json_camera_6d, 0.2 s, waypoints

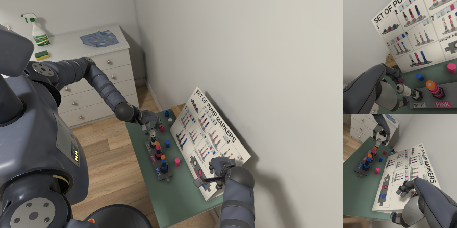R 159 230 772, 3 68 73, -8 -73 68, 45, tips 15 16 124, 23 77 125, 6 77 125, -10 40 66, -22 40 60. L -90 79 1023, 3 68 73, -74 51 -45, 36, tips 15 -22 125, 24 -72 126, 6 -72 125, -10 -40 66, -21 -39 59. Camera 929, -3 -68 -73
{"right": {"position": [0.159, 0.230, 0.772], "rotation": [-0.996, 0.079, -0.032, -0.079, -0.729, 0.680], "gripper": 0.045, "thumb": [0.015, 0.016, 0.124], "index": [0.023, 0.077, 0.125], "middle": [0.006, 0.077, 0.125], "ring": [-0.010, 0.040, 0.066], "little": [-0.022, 0.040, 0.060]}, "left": {"position": [-0.090, 0.079, 1.023], "rotation": [0.677, 0.526, -0.515, -0.736, 0.509, -0.447], "gripper": 0.036, "thumb": [0.015, -0.022, 0.125], "index": [0.024, -0.072, 0.126], "middle": [0.006, -0.072, 0.125], "ring": [-0.010, -0.040, 0.066], "little": [-0.021, -0.039, 0.059]}}

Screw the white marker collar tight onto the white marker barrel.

{"right": {"position": [0.160, 0.231, 0.773], "rotation": [-0.996, 0.079, -0.036, -0.082, -0.730, 0.678], "gripper": 0.045, "thumb": [0.015, 0.016, 0.124], "index": [0.024, 0.076, 0.125], "middle": [0.006, 0.077, 0.125], "ring": [-0.010, 0.040, 0.065], "little": [-0.021, 0.039, 0.059]}, "left": {"position": [-0.089, 0.079, 1.023], "rotation": [0.675, 0.529, -0.514, -0.738, 0.506, -0.446], "gripper": 0.024, "thumb": [0.015, -0.028, 0.125], "index": [0.024, -0.065, 0.126], "middle": [0.006, -0.067, 0.125], "ring": [-0.010, -0.041, 0.065], "little": [-0.021, -0.039, 0.058]}}
